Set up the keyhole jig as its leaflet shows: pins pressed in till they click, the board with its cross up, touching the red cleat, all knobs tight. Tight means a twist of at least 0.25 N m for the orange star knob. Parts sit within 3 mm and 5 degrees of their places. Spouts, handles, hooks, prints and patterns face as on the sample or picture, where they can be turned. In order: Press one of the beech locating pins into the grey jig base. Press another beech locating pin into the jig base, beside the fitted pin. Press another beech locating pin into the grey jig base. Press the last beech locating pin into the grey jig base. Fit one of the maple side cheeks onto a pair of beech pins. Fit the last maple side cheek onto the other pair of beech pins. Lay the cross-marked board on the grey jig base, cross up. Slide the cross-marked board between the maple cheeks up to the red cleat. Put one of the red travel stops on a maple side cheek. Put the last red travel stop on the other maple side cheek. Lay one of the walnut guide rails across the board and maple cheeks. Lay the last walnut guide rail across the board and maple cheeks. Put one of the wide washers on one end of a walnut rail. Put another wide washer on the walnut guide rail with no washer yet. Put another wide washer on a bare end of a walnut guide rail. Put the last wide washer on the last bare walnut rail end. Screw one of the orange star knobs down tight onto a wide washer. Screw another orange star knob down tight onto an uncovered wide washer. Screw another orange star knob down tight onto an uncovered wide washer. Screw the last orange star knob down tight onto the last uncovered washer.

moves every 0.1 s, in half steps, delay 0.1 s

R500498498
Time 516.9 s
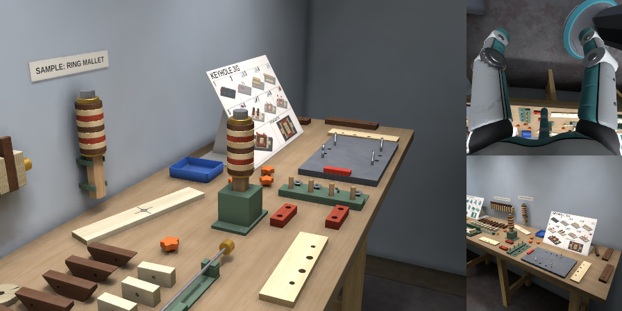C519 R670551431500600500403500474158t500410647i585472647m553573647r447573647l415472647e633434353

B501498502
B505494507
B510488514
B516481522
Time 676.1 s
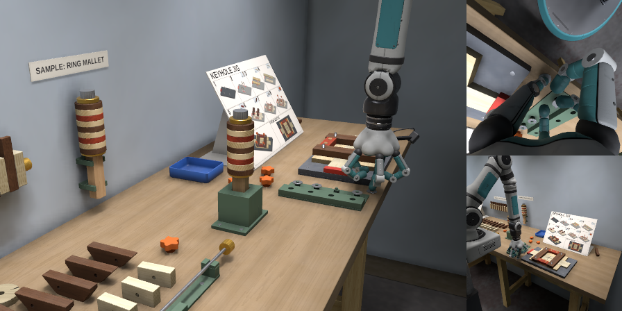C519 R587613525500600500433500425021t500500647i526492608m516522609r484522608l474492608e600450517

R509474496t500491504
R506452499t500496501
R504432501t500505497
R504426501t500508496
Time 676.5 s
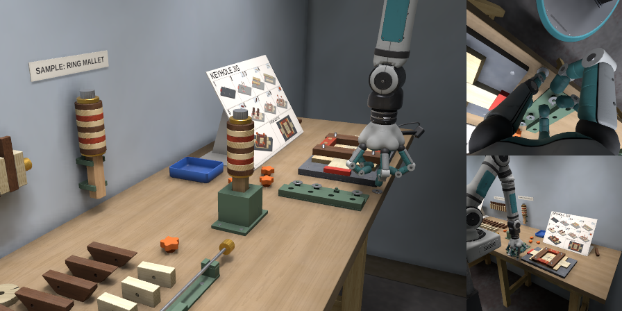C519 R589606524500600500433500425026t500492651i526492608m516522609r484522608l474492608e609442512

R502436500t500507497
R500456502
R500478502
R500492502
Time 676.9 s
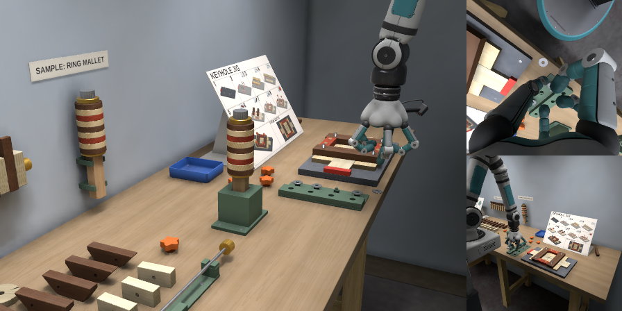C519 R589594524500600500433500425021t500500647i526492608m516522609r484522608l474492608e618436506

hold
hold
R501486504
R501466506
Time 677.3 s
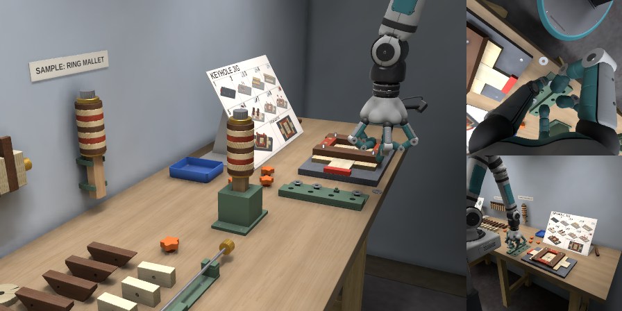C519 R588594525500600500433500425021t500500647i526492608m516522609r484522608l474492608e619435505

R500438510
R499414516
R496394520
R496382522
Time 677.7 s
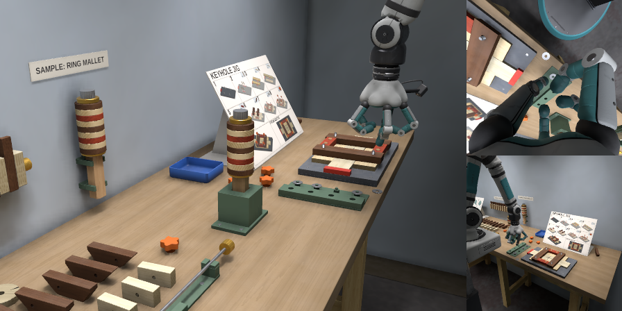C519 R588579527500600500433500425021t500500647i526492608m516522609r484522608l474492608e636429495

R495378524
R493380523
R495386515
R499396506
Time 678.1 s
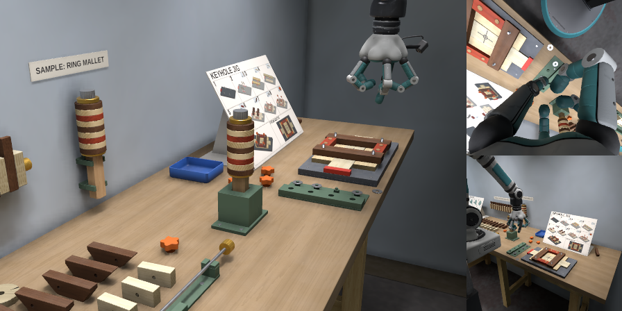C519 R586553532500600500433500425021t500500647i526492608m516522609r484522608l474492608e653428483

R507420487
R512448470
R513474464
R508492471
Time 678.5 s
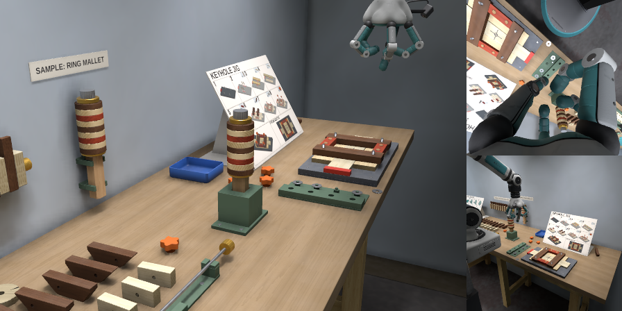C519 R588538528500600501433500425021t500500647i526492608m516522609r484522608l474492608e664429476

R503500484498500498500
hold
hold
hold
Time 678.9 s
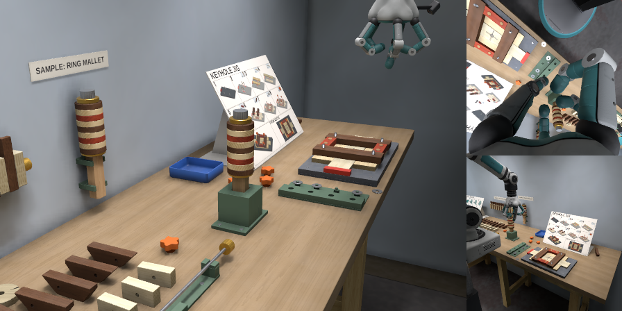C519 R588538524501600500433501425021t500500647i526492608m516522609r484522608l474492608e665429476

hold
hold
Rt500495502i502499505m501501504r500500505l498500505
Rt500474509i516495525m506507521r495507522l484495525
Rt500442509i549484535m520527537r481527537l451484535
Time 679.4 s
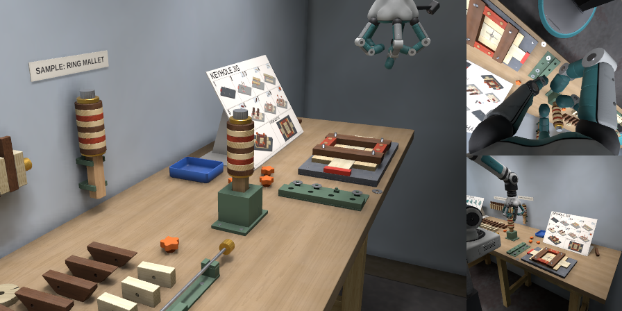C519 R588538525501600500433501425029t500491650i529491617m517524616r483523616l471491617e665429476

Rt500430501i573476521m529540532r471540532l428477521
Rt500443493i568478497m530541515r470541515l434478498
Rt500467491r481526502l461487487
Rt500483493m509512498r491513498l484495490
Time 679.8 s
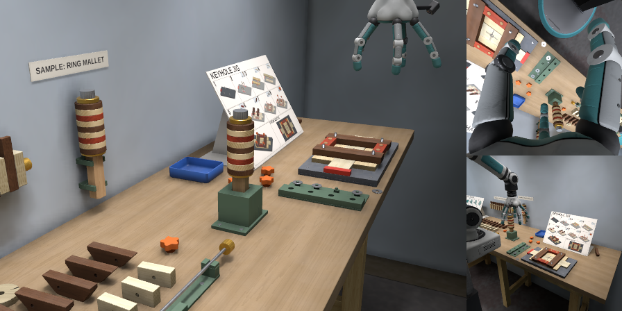C519 R588538525501600500433501425152t500418650i607465635m550569648r450568648l396466636e665429476

Ri506498494
Rl496499497
Rm500501500
R500500502t500504500m499499500r501498500l497499498
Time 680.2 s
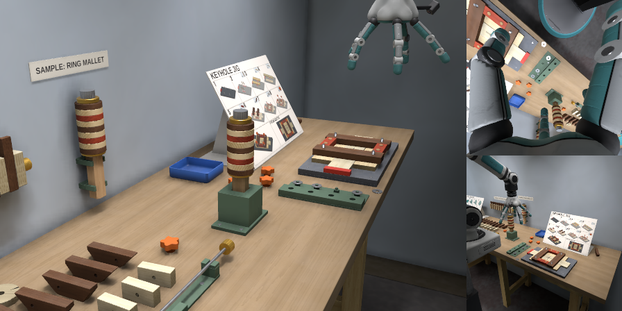C519 R588538525501600500433501425158t500410646i612464630m553572647r448573646l389464630e665429476

R496498511500508502500t500509500m497496500r503495500
R485498523500520502500t500512500m495493500r505493500
R467500544500540500500t500511500m494492500r505492500
R453506562500554500500t500508500m494492500r506492500
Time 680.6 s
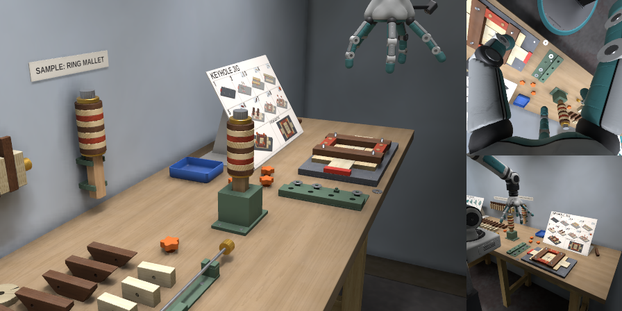C519 R585537529500600500423500437143t500423647i612463629m548565647r453565647l387463629e659428479

R455524560500560500500t500505500m494492500r506492500
R466544546502560500500t500504500m494491500r506491500
R488570518502550500500t500504500m493491500r506491500
R512592492502538502500t500506500m493491500r507491500
